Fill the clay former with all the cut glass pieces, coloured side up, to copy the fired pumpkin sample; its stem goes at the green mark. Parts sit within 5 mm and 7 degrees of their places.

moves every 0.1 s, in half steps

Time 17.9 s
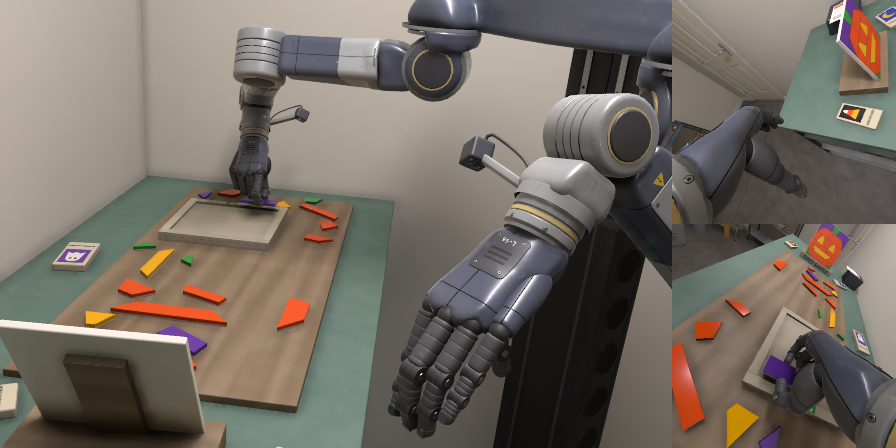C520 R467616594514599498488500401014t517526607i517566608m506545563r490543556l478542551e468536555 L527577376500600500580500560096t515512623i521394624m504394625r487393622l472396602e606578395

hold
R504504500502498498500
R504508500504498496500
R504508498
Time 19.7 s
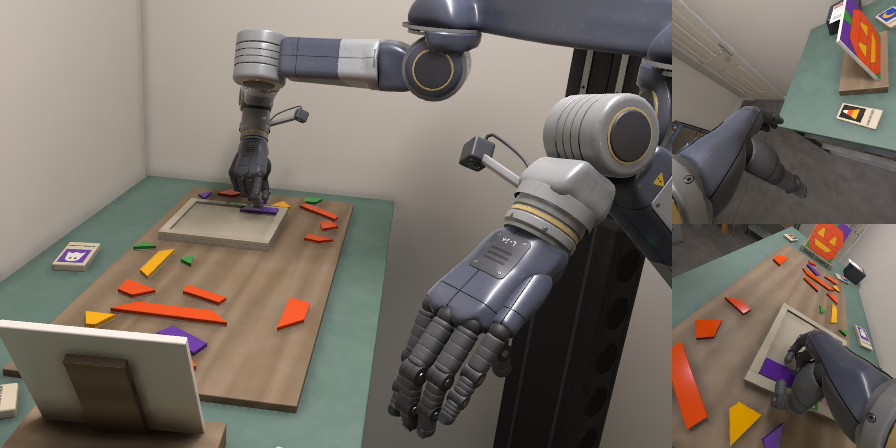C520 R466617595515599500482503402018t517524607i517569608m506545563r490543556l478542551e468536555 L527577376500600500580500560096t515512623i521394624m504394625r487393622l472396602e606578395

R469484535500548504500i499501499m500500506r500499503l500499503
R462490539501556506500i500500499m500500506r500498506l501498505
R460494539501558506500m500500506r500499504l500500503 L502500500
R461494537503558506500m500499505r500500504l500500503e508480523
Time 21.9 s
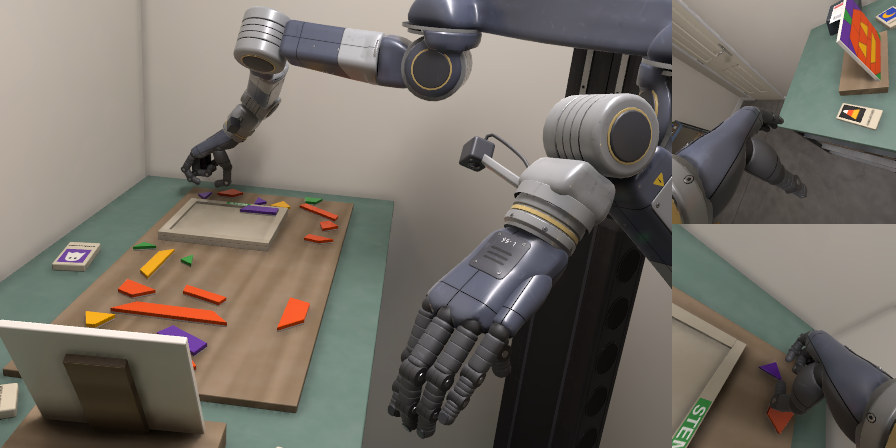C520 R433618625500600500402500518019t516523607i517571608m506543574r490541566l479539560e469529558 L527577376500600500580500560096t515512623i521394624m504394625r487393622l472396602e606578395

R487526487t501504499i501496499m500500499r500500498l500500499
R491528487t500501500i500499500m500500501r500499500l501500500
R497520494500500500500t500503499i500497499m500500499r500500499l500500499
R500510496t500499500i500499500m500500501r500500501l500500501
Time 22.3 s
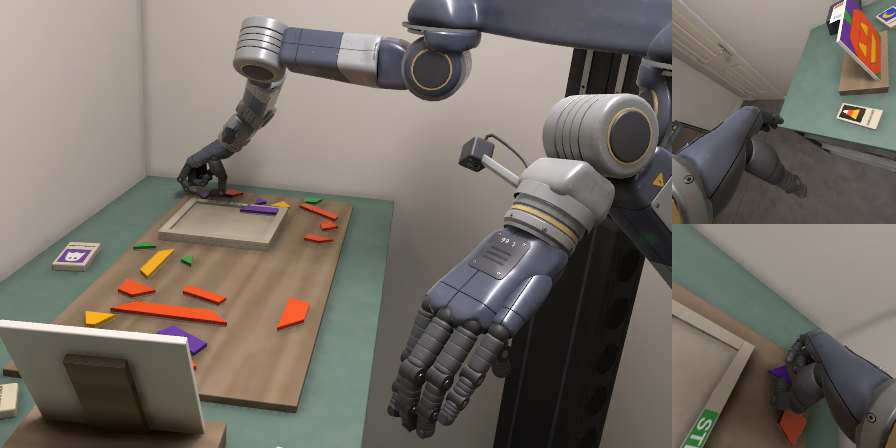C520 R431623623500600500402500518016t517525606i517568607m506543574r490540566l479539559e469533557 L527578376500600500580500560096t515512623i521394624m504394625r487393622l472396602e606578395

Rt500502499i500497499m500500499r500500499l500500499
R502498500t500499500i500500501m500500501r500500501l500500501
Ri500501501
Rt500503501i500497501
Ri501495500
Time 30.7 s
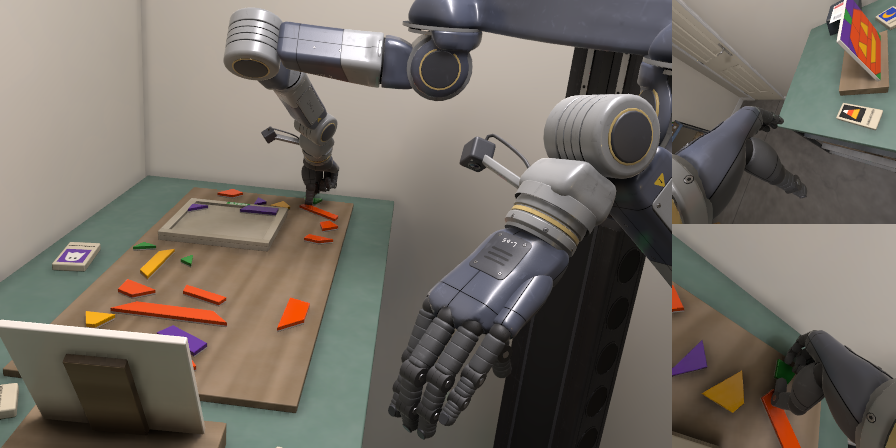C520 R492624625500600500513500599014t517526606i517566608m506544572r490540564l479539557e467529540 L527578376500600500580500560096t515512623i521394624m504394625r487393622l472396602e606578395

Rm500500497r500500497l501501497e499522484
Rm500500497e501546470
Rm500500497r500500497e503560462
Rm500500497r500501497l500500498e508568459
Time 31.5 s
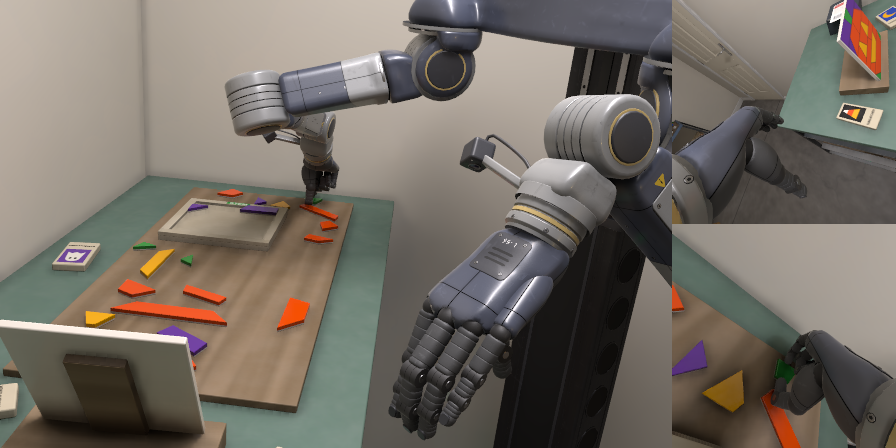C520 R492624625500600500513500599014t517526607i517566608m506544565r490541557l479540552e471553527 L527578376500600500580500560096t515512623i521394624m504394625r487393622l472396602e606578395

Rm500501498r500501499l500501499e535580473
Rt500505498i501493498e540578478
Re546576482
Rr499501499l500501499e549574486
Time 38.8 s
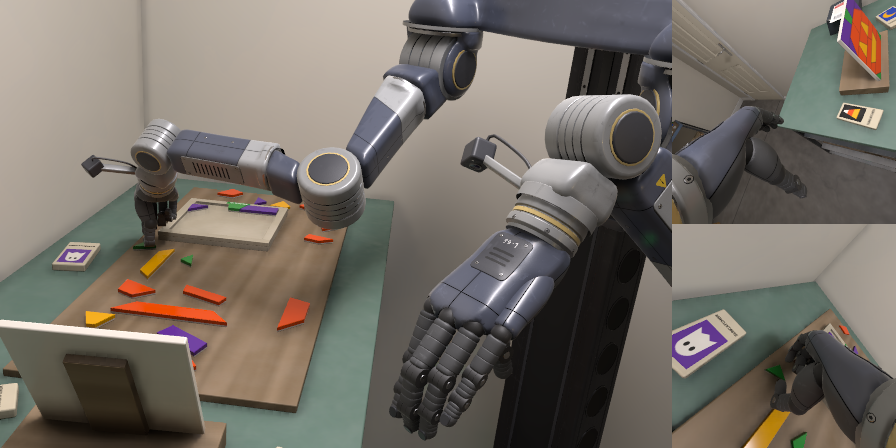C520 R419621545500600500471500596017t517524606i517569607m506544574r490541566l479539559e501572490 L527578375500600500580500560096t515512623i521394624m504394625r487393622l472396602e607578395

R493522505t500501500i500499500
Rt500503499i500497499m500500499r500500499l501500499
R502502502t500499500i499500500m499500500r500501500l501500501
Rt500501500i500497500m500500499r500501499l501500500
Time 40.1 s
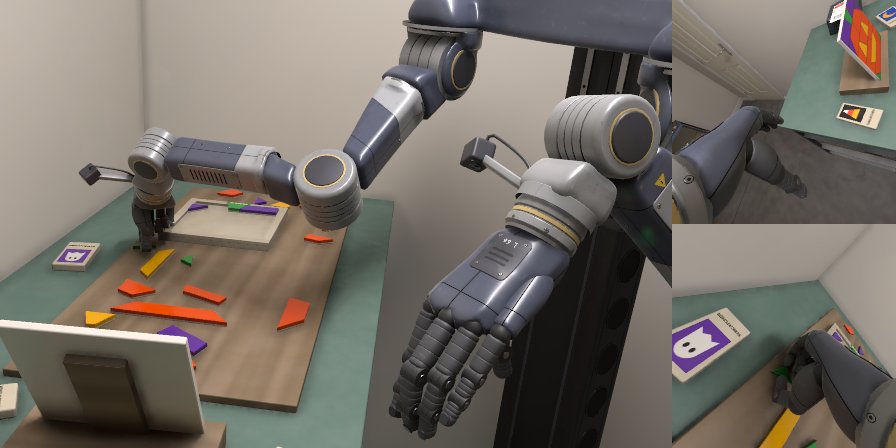C520 R418624546500600500471500596007t517530606i518561608m506543573r490540565l479539559e500573492 L527578376500600500580500560096t515512623i521394624m504394625r487393622l472396602e607578395

Rt501504498i501496498m500500497r500500497l501500497
R502494500m500500497r500500497
R500486500m500500497r500500497l501501498
R500474502t500503499m500500497r500500497l500500498
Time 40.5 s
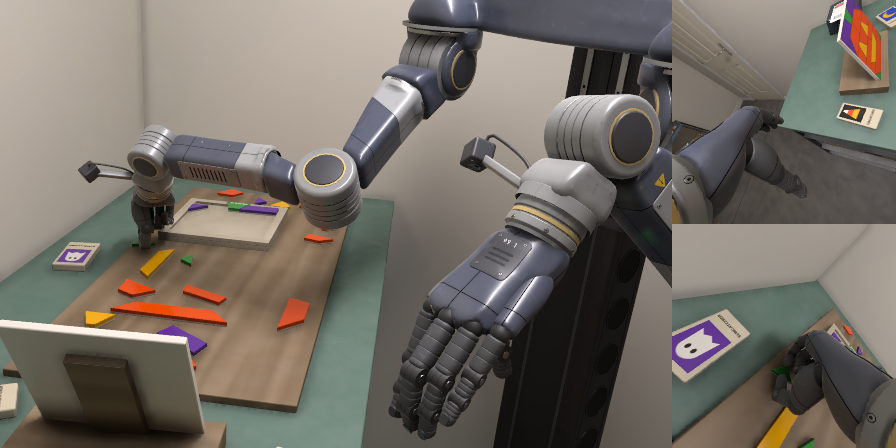C520 R418622545500600500471500596007t518531606i518562608m506543569r490540561l479540556e500573491 L527578376500600500580500560096t515512623i521394624m504394625r487393622l472396602e607578395

R502464504500496500500m500500497r500500497l500500498
R505462507500480500500e503488486
R509468511500462500500m500500497r500501498l500501498e512492483
R511476515500450500500
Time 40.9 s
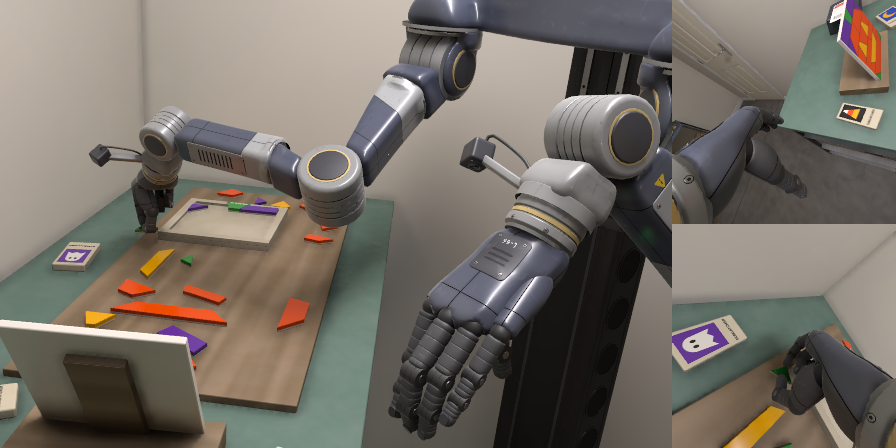C520 R419615547500600500452500588007t518531607i518562608m506543566r491541559l479540553e501571489 L527578376500600500580500560096t515512623i521394624m504394625r487393622l472396602e607578395

R512484519500442500500
R514490521500438500500m500501499r499501499l500501499
R512492521500438500500
R512494519500438500500
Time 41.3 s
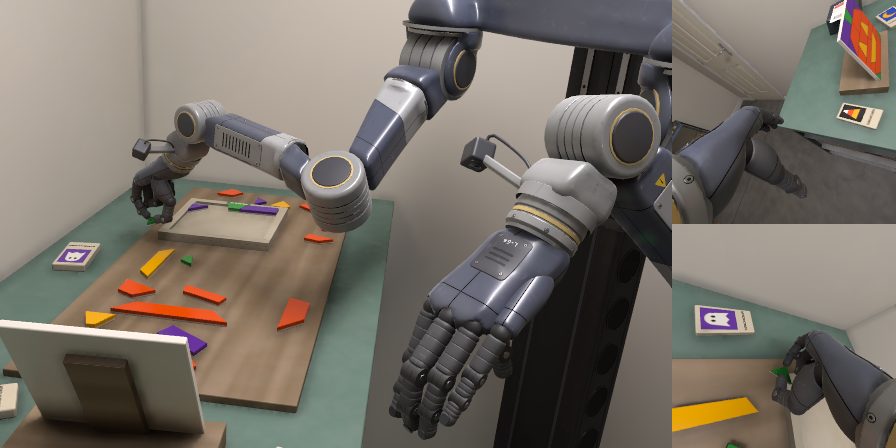C520 R421613551500600500418500558007t518531607i518562608m506544565r490542558l478541552e503573489 L527578376500600500580500560096t515512623i521394624m504394625r487393622l472396602e607578395

R512496519500438500500
R512498519500438500500
R512500519500438500500
R512500519498438500500e468512545
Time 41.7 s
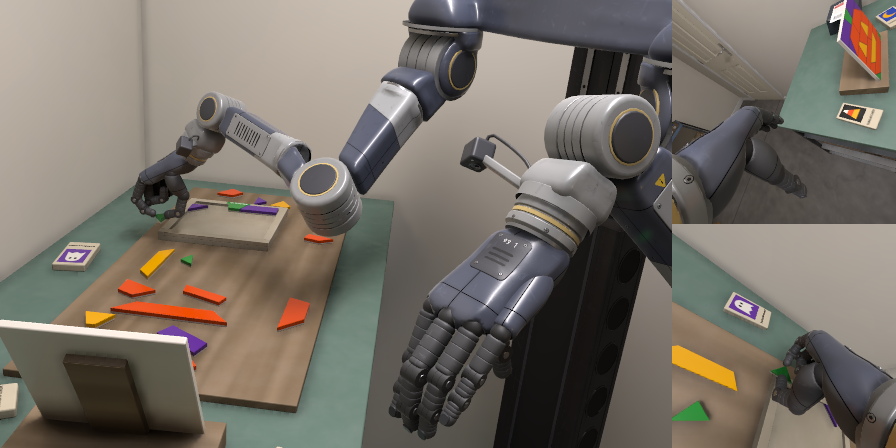C520 R424613555501600500401500515007t518531607i518562608m506544565r490542558l478542552e500578497 L527578376500600500580500560096t515512623i521394624m504394625r487393622l472396602e607578395

R512500519498438500500e463506549
R512502519500436502500e465506555
R514504519500438500500e465504557
R514506519498438500500e466502559
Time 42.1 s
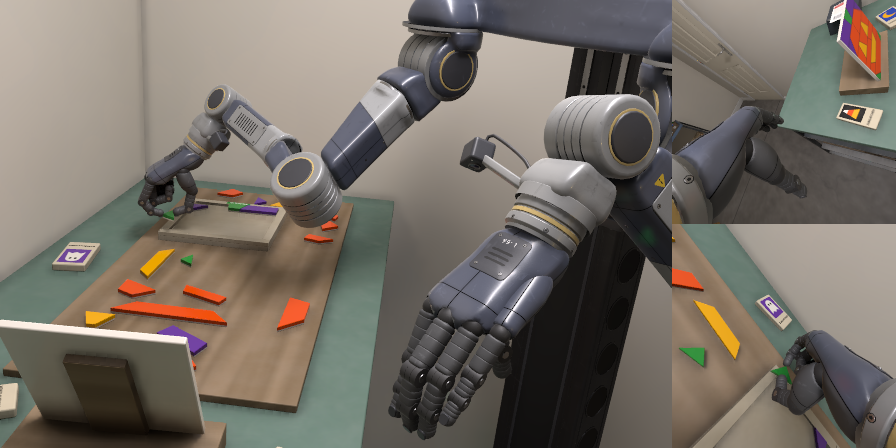C520 R426613559500600500405501468007t518531607i518562608m506544565r490542558l478542552e492579508 L527578376500600500580500560096t515512623i521394624m504394625r487393622l472396602e607578395

R512510517498440500500e470500560
R511514515500450500500e479500550
R509516513500464500500
R505510507498482500500
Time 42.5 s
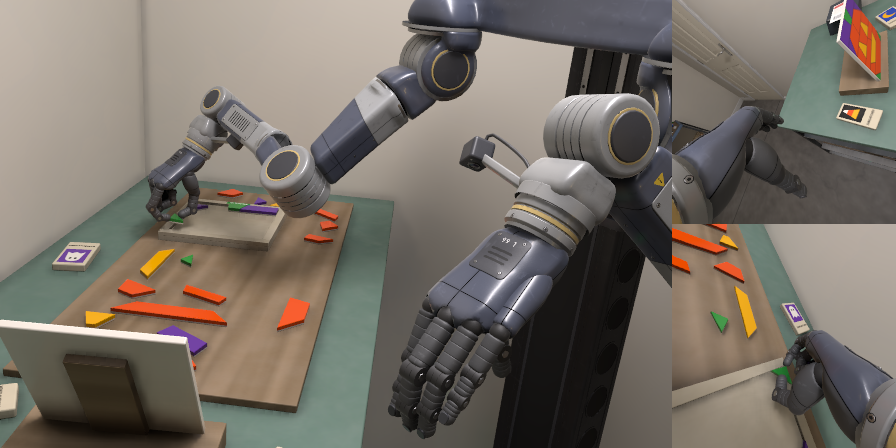C520 R428616562500600500421500439007t518531607i518562608m506544565r490542558l478542552e487579519 L527577376500600500580500560096t515512623i521394624m504394625r487393622l472396602e607578395

R504502502498494500500
hold
hold
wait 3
R502504500498496498500
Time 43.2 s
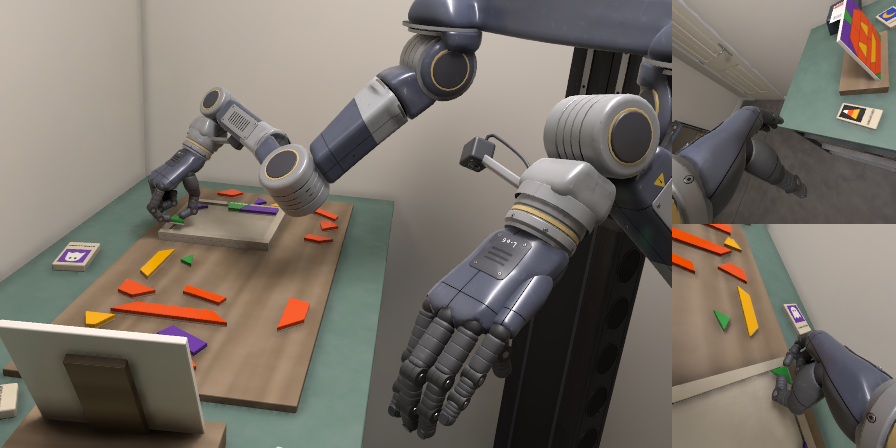C520 R428617562501600499422500438007t518531607i518562608m506544565r490542558l478542552e486579520 L527578376500600500580500560096t515512623i521394624m504394625r487393622l472396602e607578395

R502506500496494496500
R502506500
R502504500498496498500
R502508500500498500500
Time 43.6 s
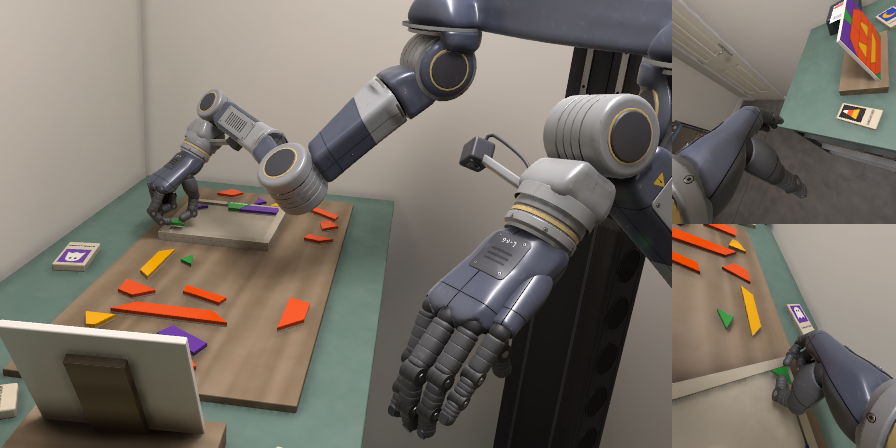C520 R428618562503600498424501435007t518531607i518562608m506544565r490542558l478542552e486579522 L527578376500600500580500560096t515512623i521394624m504394625r487393622l472396602e607578395

R502512500
R502512498
R498504498
hold
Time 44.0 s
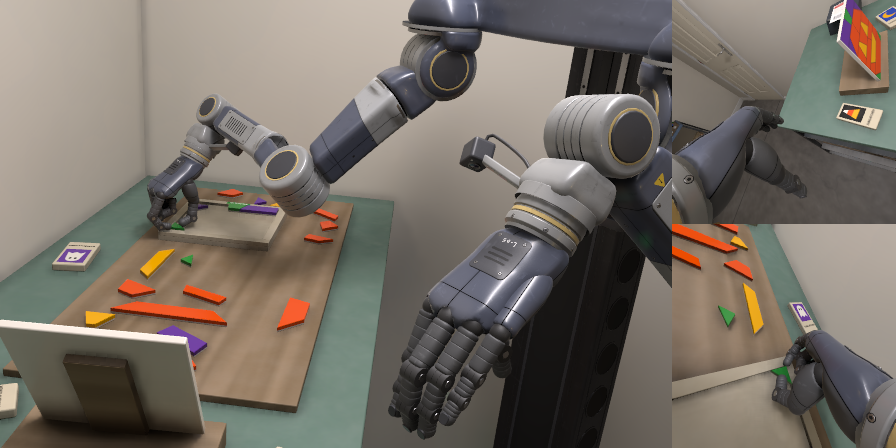C520 R428620561503600498424501435007t518531607i518562608m506544565r490542558l478542552e487580522 L527578376500600500580500560096t515512623i521394624m504394625r487393622l472396602e607578395

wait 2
Rt499502499i500498499
R502496500t500501500i500499500
R502486500t500498500i500502500
R502478496500498500500t500496501i500503500
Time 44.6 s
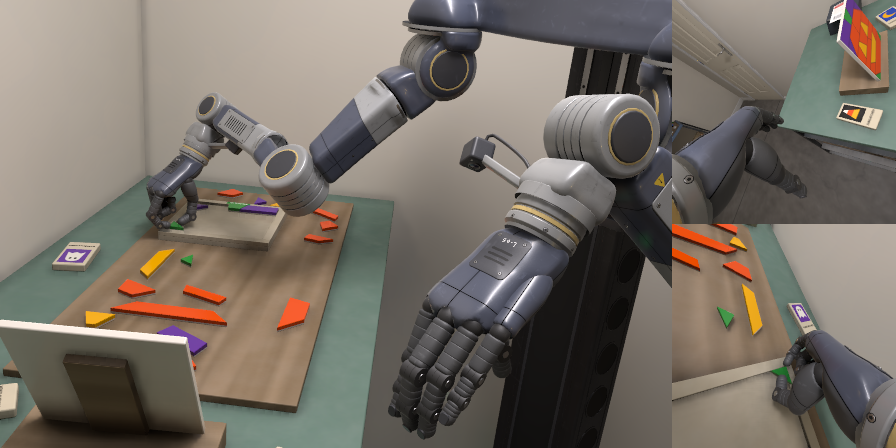C520 R428619561503600498424501435008t518531607i518562608m506544565r490542558l478542552e486579521 L527578376500600500580500560096t515512623i521394624m504394625r487393622l472396602e607578395

R501478472500492500500t500495500i500505500
R497480442500486500500t499491500i499510500m500499505r500499504l501498503
R496484417500480500500m500500506l500499503e514496455
R495490405500478500500i499506500m500500506e518498451
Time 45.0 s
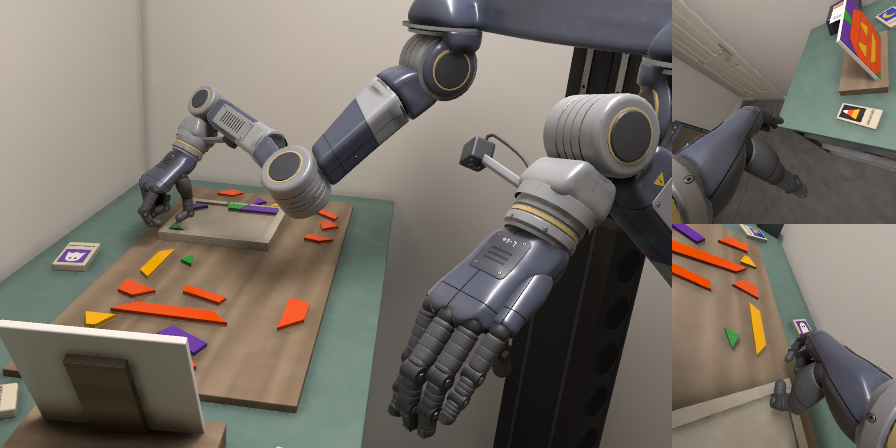C520 R427615550503600498431501428021t517522607i517571608m506543568r490541561l479540555e488579516 L527577376500600500580500560096t515512623i521394624m504394625r487393622l472396602e607578395

R493494401500476502500m500500505r500500502l501498503e522500454
R495496401500476502500r500500502l501498503e522500458
R495496401500476500500m500500503r500500502
R495496401500476500500r500500502l500500502
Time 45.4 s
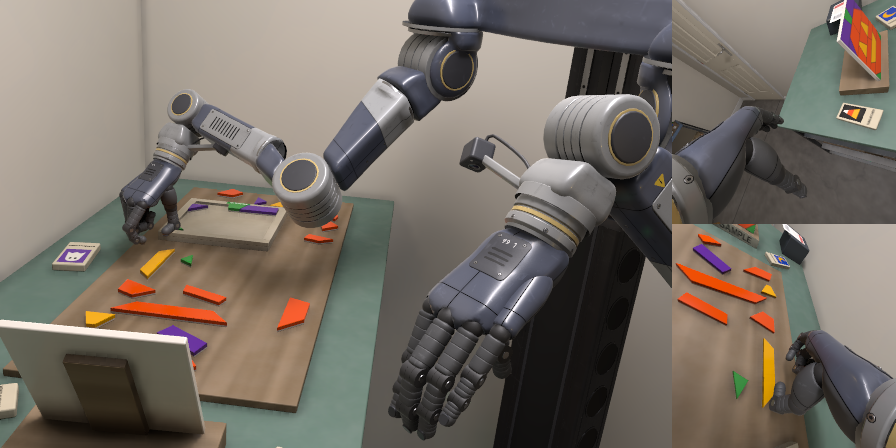C520 R426614528502600500445501417023t517520607i517573608m506543573r490541563l479538558e493579506 L527578376500600500580500560096t515512623i521394624m504394625r487393622l472396602e607578395

R493496401500476502500r500500502
R493498401500478502500r500500502
R493500403500478502500e513488469
R495500403498476502500
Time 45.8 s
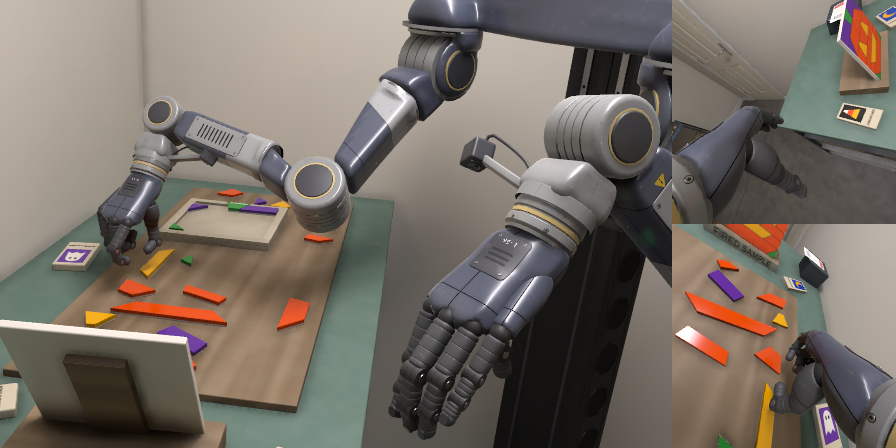C520 R424614506502600500460501408023t517520607i517573608m506544574r490540565l479539559e497578500 L527578376500600500580500560096t515512623i521394624m504394625r487393622l472396602e607578395

R495500403498476502500
R495502403500476502500
R493504401500476502500
R493506403500478502500
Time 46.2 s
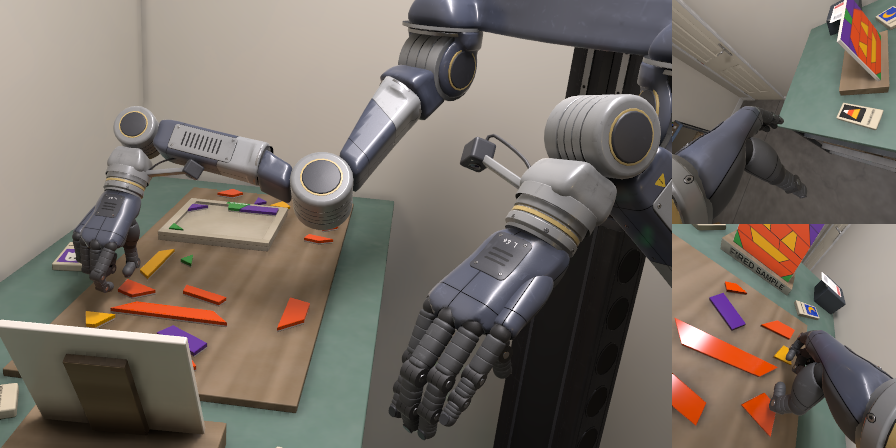C520 R423615484501600501478501402023t517520607i517573608m506544574r490541566l479539559e498575495 L527578376500600500580500560096t515512623i521394624m504394625r487393622l472396602e607578395

R495506403500478502500e490472483
R494510407498478502500
R495514425498482502500
R497516449500488502500
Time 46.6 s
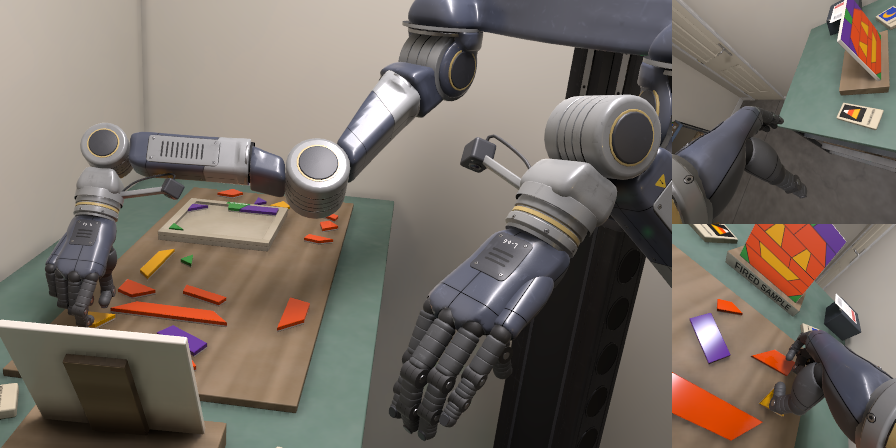C520 R421617464500600501494501400023t517520607i517573608m506544574r490541566l479539559e495569493 L527578375500600500580500560096t515512623i521394624m504394625r487393622l472396602e607578395

R500510476498494502500
R503502494498498502500
hold
hold
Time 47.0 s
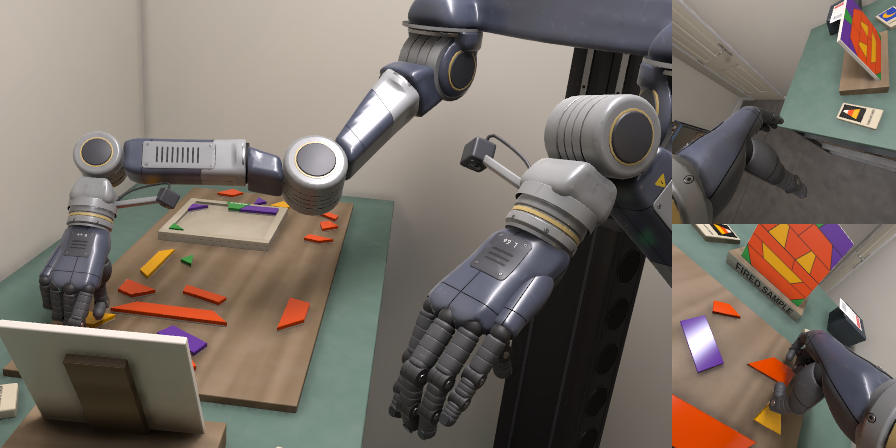C520 R421619460499600500497500400023t517520607i517573608m506544574r490541566l479539559e495569493 L527578376500600500580500560096t515512623i521394624m504394625r487393622l472396602e607578395

hold
hold
hold
R508510499
R513520493
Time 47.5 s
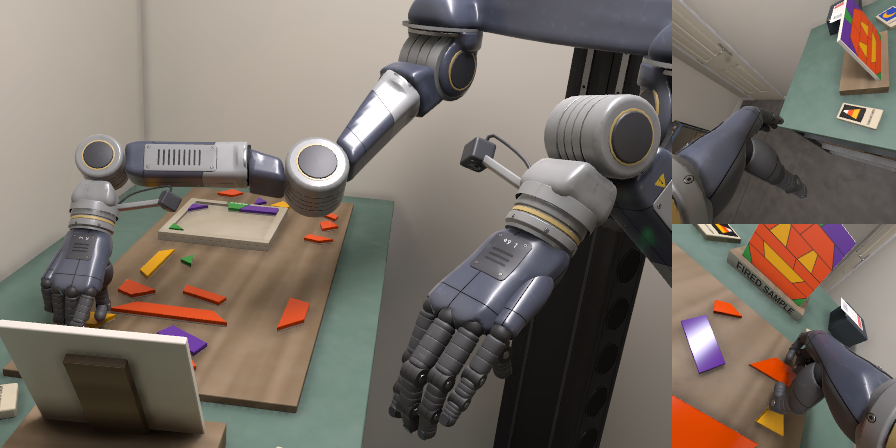C520 R422621460499600500497500400023t517520607i517573608m506544574r490541566l479539559e495569493 L527578376500600500580500560096t515512623i521394624m504394625r487393622l472396602e607578395

R513522493
R508518497500500498500
R504510500
hold
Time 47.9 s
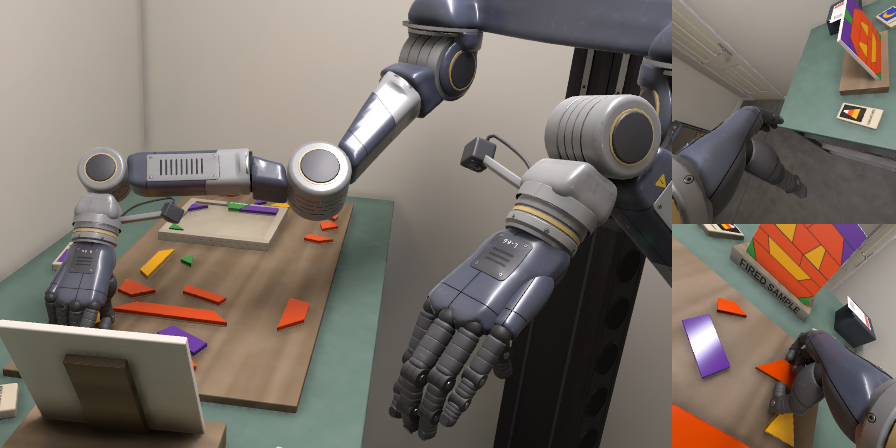C520 R423624459500600500497500400023t517520607i517573608m506544574r490541566l479539559e496571493 L527578375500600500580500560096t515512623i521394624m504394625r487393622l472396602e607578395

hold
hold
Rt500506500i500495500
R502500502
Ri500495500
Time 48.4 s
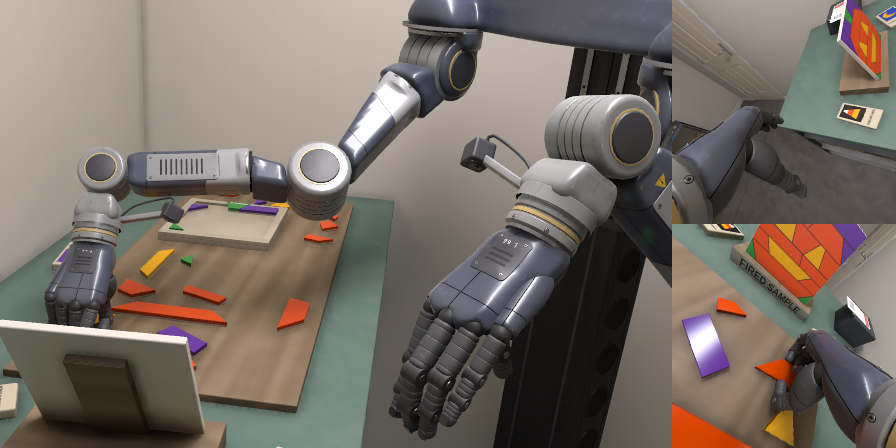C520 R423624459500600500497500400017t517524607i517570608m506544574r490541566l479539559e496571493 L527578376500600500580500560096t515512623i521394624m504394625r487393622l472396602e607578395

Rt500498500i500499500
Rt500500499i501497499m500500499
Rt500502498i501496498m500500497r500500498l500501498
R502496502r500500497
R502490502t500504499i500495499m500500497l501500497
R502480502t500504499m500500497r500500497l501501498
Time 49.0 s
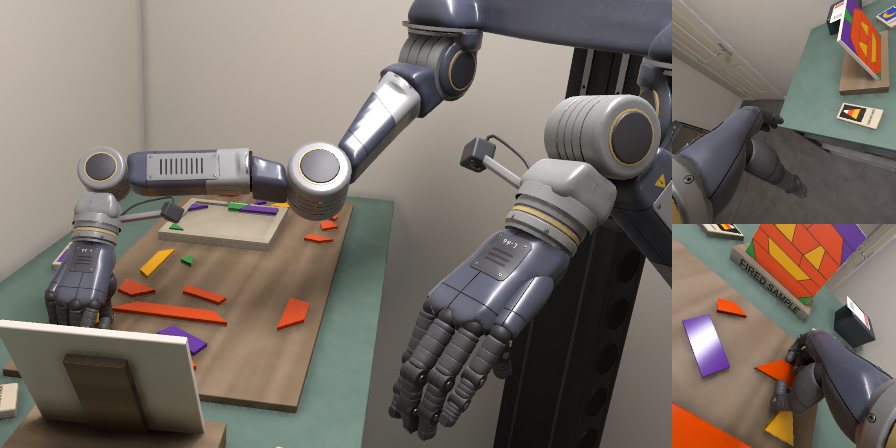C520 R423623459500600500497500400018t517524606i517569608m506544571r490541563l478539557e496570493 L527578375500600500580500560096t515512623i521394624m504394625r487393622l472396602e607578395

R502468502t500505499i501494498m500500497r500500497l501501498
R503462516500510502500t500506498i501493497m500500497l500501498
R506464543500528500500t500507498i501492497m500500497r500500497l500500498
R512474567500546500500e542526484
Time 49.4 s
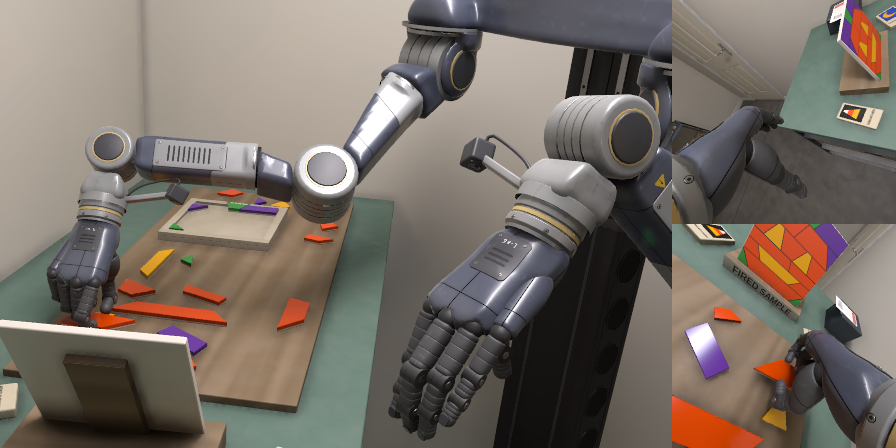C520 R424616463500600500487500401017t517524607i517568608m506544568r490541560l479540554e499572491 L527578375500600500580500560096t515512623i521394624m504394625r487393622l472396602e607578395

R515482582500556500500m500500497r500501497l500501498e550530484
R516488590500562500500e549532490
R514490594500564498500m500500497r500501498l500501498e545528496
R514492592500564498500e538524497
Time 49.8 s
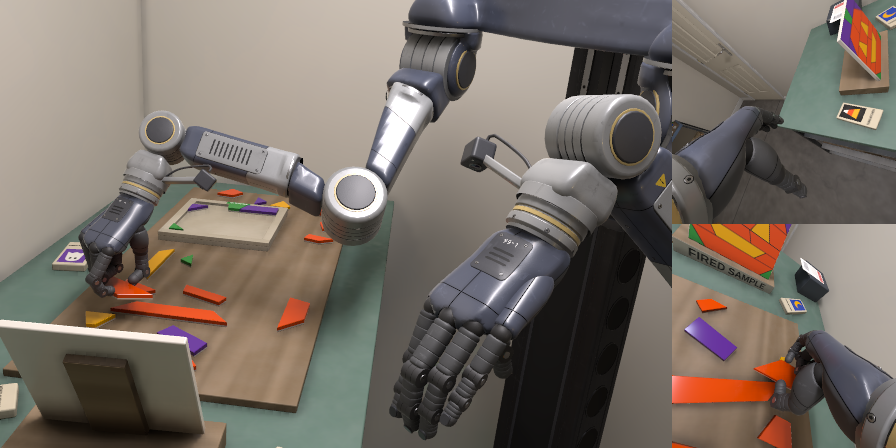C520 R426613482500600500445499417017t517524607i517568608m506544564r490541557l478541552e510579489 L527577376500600500580500560096t515512623i521394624m504394625r487393622l472396602e607578395

R514494592500564500500e536520497
R514496592502564500500m500501499r500501499e532516497
R514496592502564498500e528512497
R514496592500564498500e522508496
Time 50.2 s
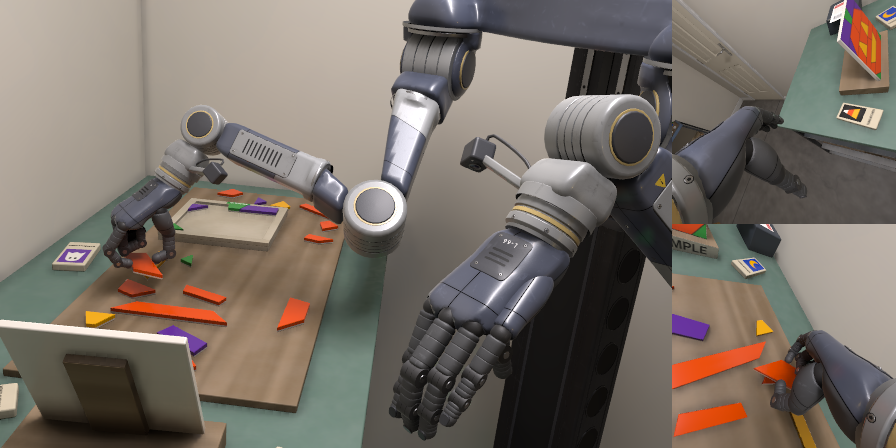C520 R429612501500600500412500453018t517524607i517568608m506545563r490542556l478541551e518582488 L527578376500600500580500560096t515512623i521394624m504394625r487393622l472396602e606578395

R514496592500562500500e518504496
R514498592502562500500e514500495
R514498590502564500500e507496493
R514498590500564500500e499492492
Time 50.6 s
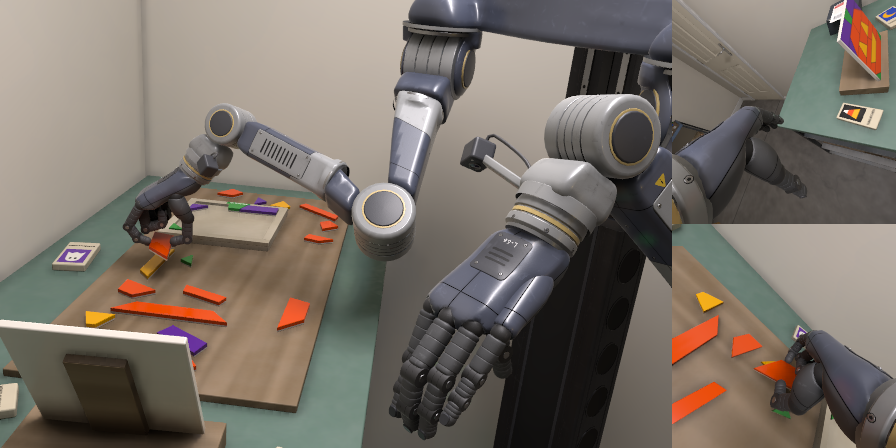C520 R432611521500600500400500499018t517524607i517568608m506545563r490542556l478541551e521583487 L527578376500600500580500560096t515512623i521394624m504394625r487393622l472396602e607578395

R514498592500564498500e491488493
R514500592502564498500e484484495
R514502592502562500500e478484494
R514500590502562500500
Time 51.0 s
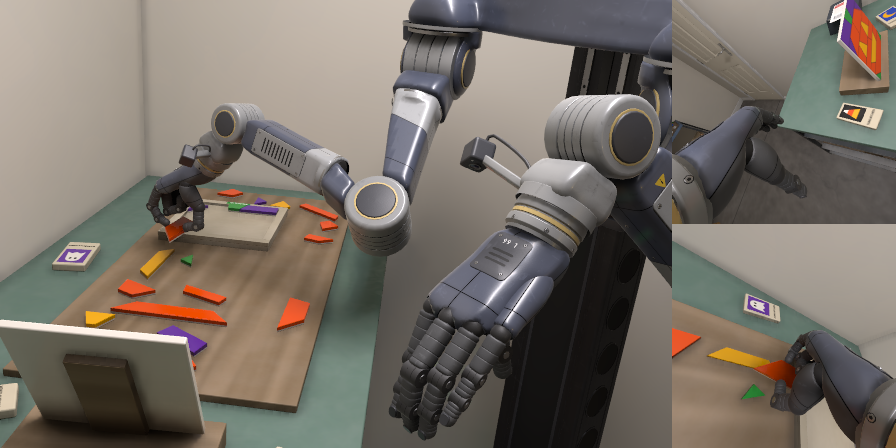C520 R434612541500600500411500546018t517524607i517568608m506545563r490542556l478541551e518580486 L527578376500600500580500560096t515512623i521394624m504394625r487393622l472396602e607578395

R514500592500564500500
R512502589500564500500
R514504592502564500500
R514502592502564500500
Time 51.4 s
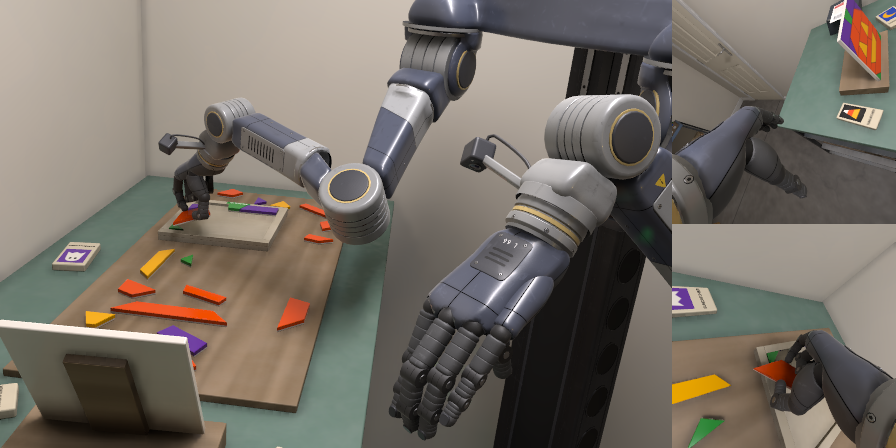C520 R437612561500600500443500582018t517524607i517568608m506545563r490542556l478541551e508576488 L527578376500600500580500560096t515512623i521394624m504394625r487393622l472396602e607578395

R514502590500564500500
R514504590500564500500
R514508592500564500500e435480548
R513510581500556500500e441482549
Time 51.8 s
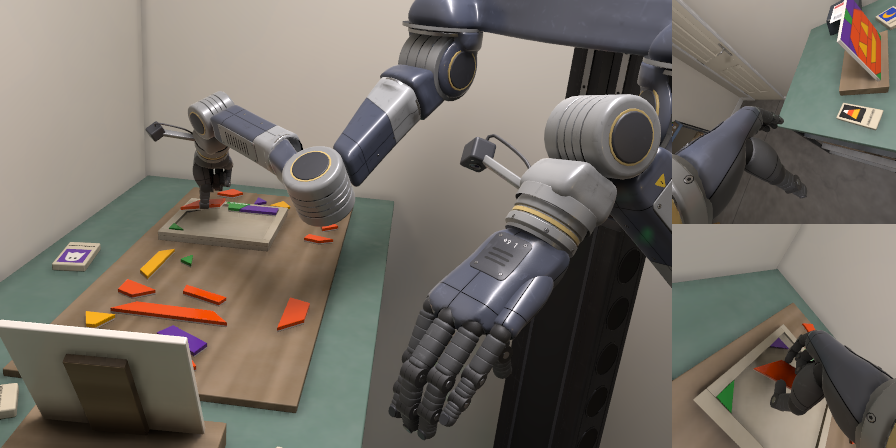C520 R439613581500600500489500599018t517524607i517568608m506545563r490542556l478541551e495572496 L527578376500600500580500560096t515512623i521394624m504394625r487393622l472396602e607578395

R510512563502544500500e458490544
R508510541502528500500
R504504518500512500500
hold
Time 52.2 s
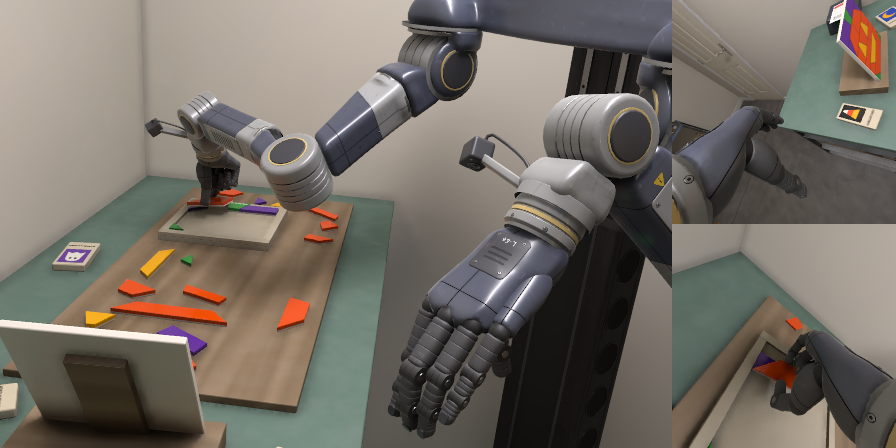C520 R441616590500600500512500599018t517524607i517568608m506545563r490542556l478541551e488571503 L527577376500600500580500560096t515512623i521394624m504394625r487393622l472396602e607578395

R502498498
hold
hold
hold
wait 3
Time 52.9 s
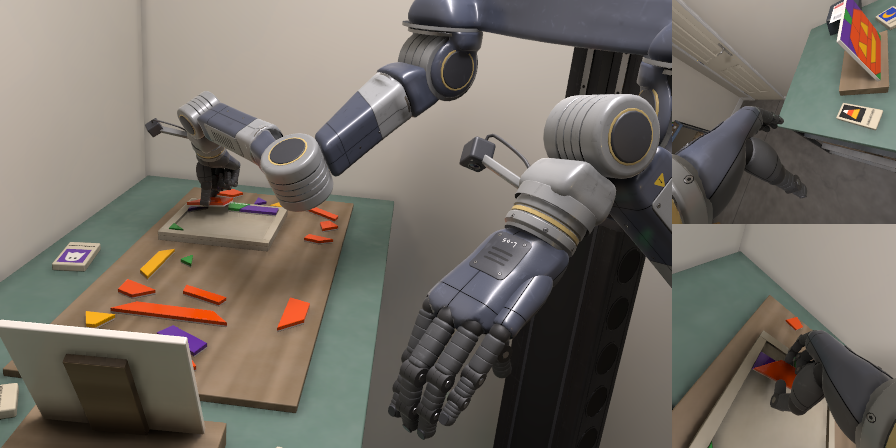C520 R441616590500600500511500599018t517524607i517568608m506545563r490542556l478541551e488571503 L527578376500600500580500560096t515512623i521394624m504394625r487393622l472396602e607578395

R504506498501500508500
R508512499503502516500
R508510501503502514500
R504506500
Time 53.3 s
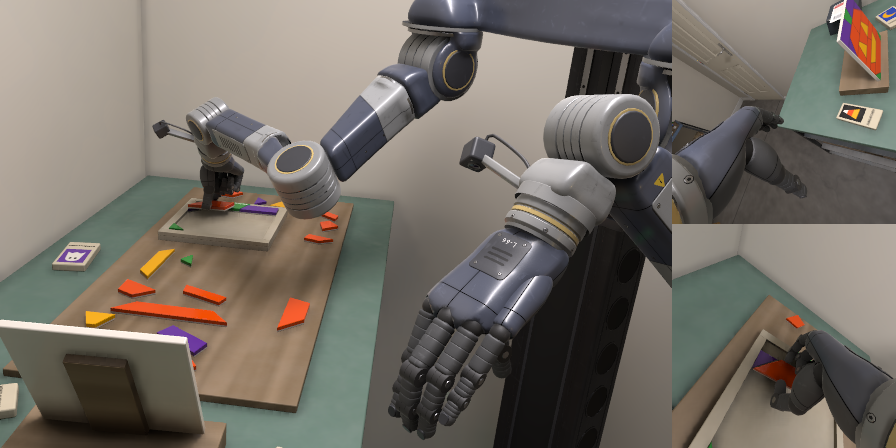C520 R441617590492600502512499599018t517524607i517568608m506545563r490542556l478541551e491573501 L527578376500600500580500560096t515512623i521394624m504394625r487393622l472396602e607578395

R502510500
R502516502
R500512504
R500504504
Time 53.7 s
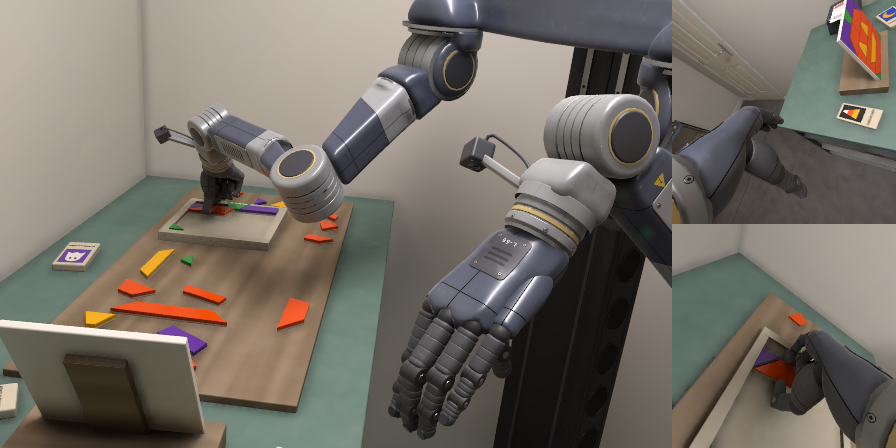C520 R441620590492600502512499599018t517524607i517568608m506545563r490542556l478541551e492574502 L527578376500600500580500560096t515512623i521394624m504394625r487393622l472396602e607578395

R500500502
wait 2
R502498502t501506498i501495498
R502496502t500502499i500498499
R502488502t500499500i500501500
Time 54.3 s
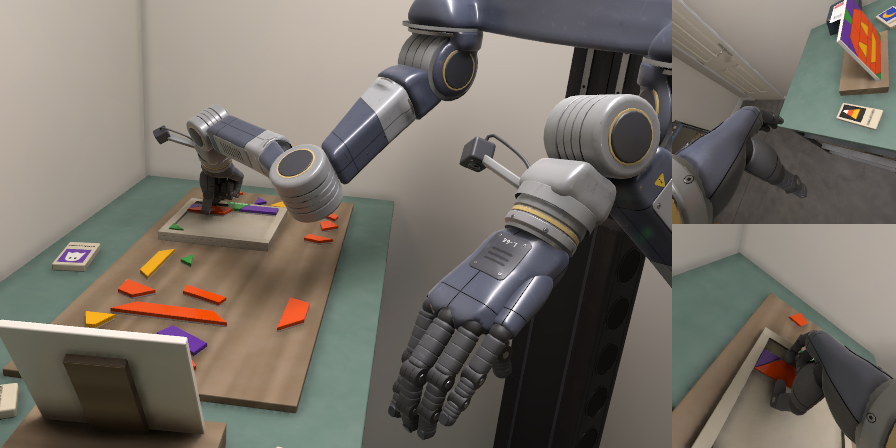C520 R441620590492600502512499599018t517524607i517568608m506545563r490542556l478541551e492574502 L527578376500600500580500560096t515512623i521394624m504394625r487393622l472396602e607578395

R504478502500502500500t500498500i500502500
R511474511500520500500t499496500i499504500
R520478522500540498500t499497500i499504500m500499504r500498502l500499502
R528486529498554498500m500498507r500498506l500499503
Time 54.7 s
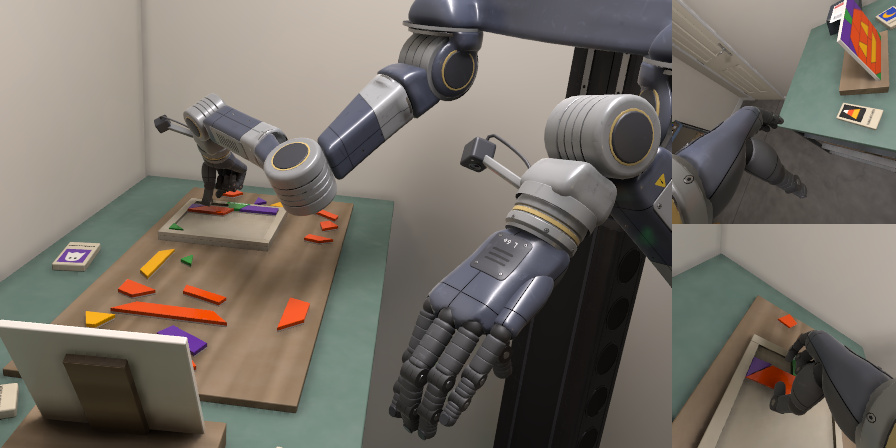C520 R443615593493600503527499596023t516520607i517572608m506545563r490542557l478541552e489572504 L527578376500600500580500560096t515512623i521394624m504394625r487393622l472396602e607578395

R531492533498562498500t500500499m500499508e458472540
R533494535498564496500m500500506l501499505e455470550
R533496535496564496500m500500505r500500502e459472558
R533498535496564498500t500501500m500500503r500500502l501499504e462474567
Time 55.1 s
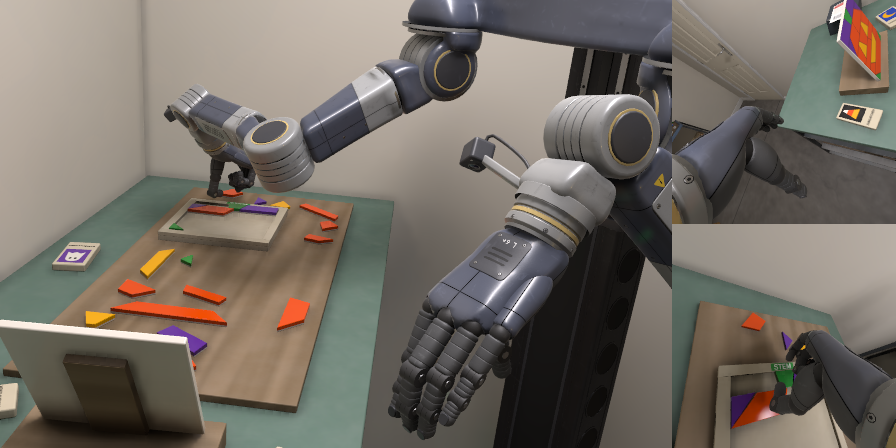C520 R450614600497600504569500573023t516520606i516573608m506543572r490540562l479539557e479566514 L527578376500600500580500560096t515512623i521394624m504394625r487393622l472396602e607578395

R533500535498564498500m500500502r500500502l500500502e465474573
R533502535498564498500r500500502l500500502e471474578
R533504535496566500500r500500502e474472586
R533506535496566500500
